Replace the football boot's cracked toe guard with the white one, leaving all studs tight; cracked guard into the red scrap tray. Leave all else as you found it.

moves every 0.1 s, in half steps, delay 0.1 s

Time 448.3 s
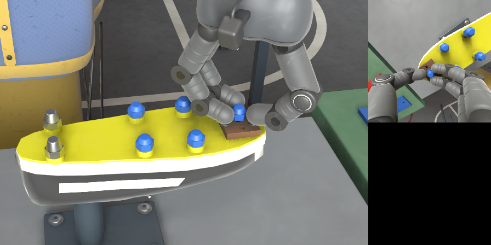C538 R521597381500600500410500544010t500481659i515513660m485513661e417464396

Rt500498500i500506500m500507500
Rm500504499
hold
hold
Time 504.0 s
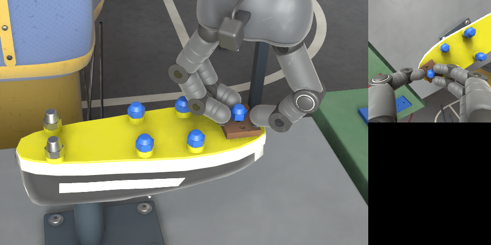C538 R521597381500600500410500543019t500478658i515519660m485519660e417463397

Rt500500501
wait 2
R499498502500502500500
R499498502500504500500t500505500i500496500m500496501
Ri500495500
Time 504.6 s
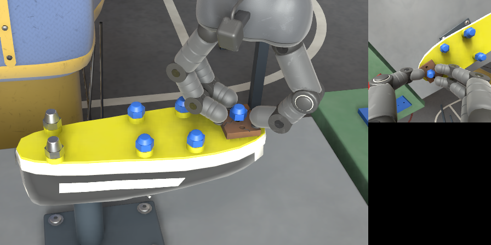C538 R520597381500600500410500544021t500478659i515521660m485521660e417463397

Rt500505500i500495500m500495500
Rt500504500i500495500m500495500
Rt500503500i500495500m500495500
Rt500498500i500495500m500495500
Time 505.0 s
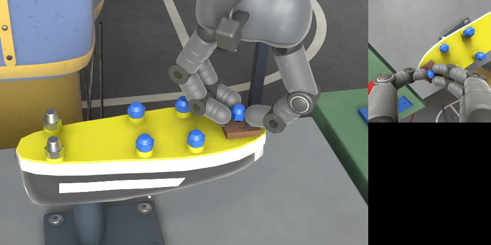C538 R520597381500600500411500545010t500483659i515515660m485516660e416463396

Ri500495500m500495500
Ri500495500m500494499
Ri500501500m500494500
Rt500503499i500499499m500499499
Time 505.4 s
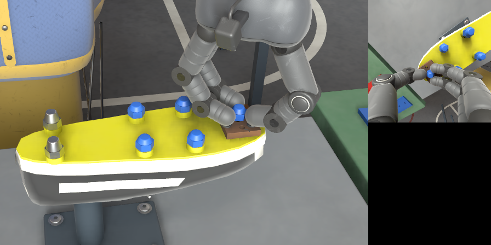C538 R520597381500600500411500545006t500482659i515510660m485511661e416463396

Rt500505498i500498498m500498498
R503498500500498500500t500506497i500497498m500497497
R502498501t500503499i500498499m500497498
R500498503500498500500t500501500i500499500m500499499
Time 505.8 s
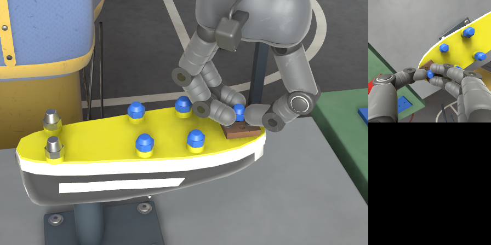C538 R520597381500600500410500544004t500484658i515510660m485511660e417464396

Rt500499500i500500501m500500501
Rt500497500i500502500m500501500
Rt500496500i500503500m500503500
Rt500495500i500504500m500504500
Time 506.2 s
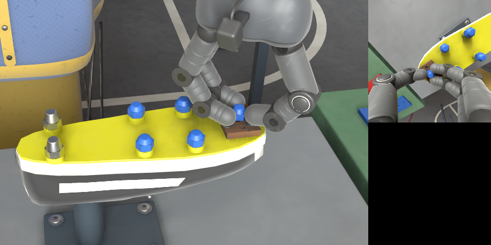C538 R520597381500600500410500544006t500483658i515511660m485512661e417463396

Rt500494500i500510500m500509500
R499498502t500498500i500510500m500509499
Ri500506500m500509499
Rm500503500
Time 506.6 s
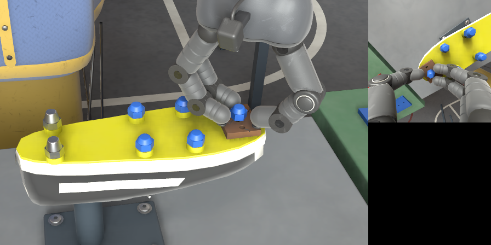C538 R521597381500600500410500544021t500477658i515520660m485521660e417463396

Rm500499500
hold
hold
R500498503500502500500
Rt500505500i500495500m500495500
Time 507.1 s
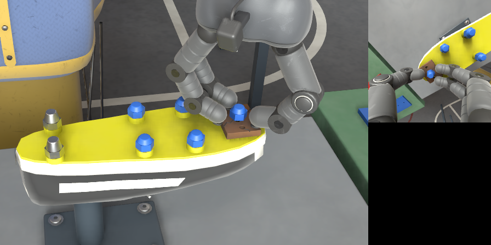C538 R521597381500600500410500544021t500478658i515521660m485521660e417464396

hold
Ri500495500m500495500
Rt500503500i500495500m500495500
Rt500503500i500495500m500495500
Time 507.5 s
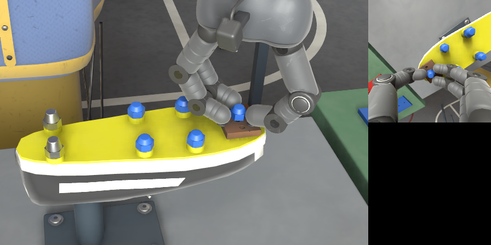C538 R521597381500600500410500544010t500483659i515515660m485515660e417464396

Rt500503500i500495500m500495500
R499498502t500498500i500495500m500495500
Ri500499500m500495500
Rt500500499m500499499
R500498500t500504499i500498499m500499499
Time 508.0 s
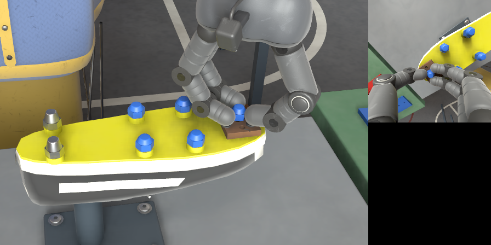C538 R520597381500600500410500544006t500482659i515511661m485511661e416464396

Rt500506498i500497498m500498498
Rt500504498
Rm500496498
hold
Rt500504498i500497498
hold
Ri500496499m500495498
R499498502500498500500
